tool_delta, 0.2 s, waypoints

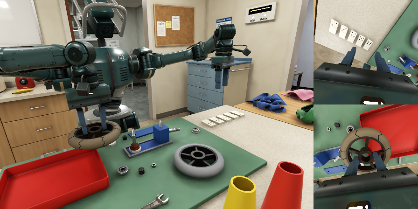R -194 214 464, 0 100 0, -87 1 -50, 44. L 273 166 737, 0 100 0, -70 0 -71, 56. Base. Camera 360, -1 31 95, 100 5 0

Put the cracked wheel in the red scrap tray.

R502554510500500500490 L500500499 B500500500
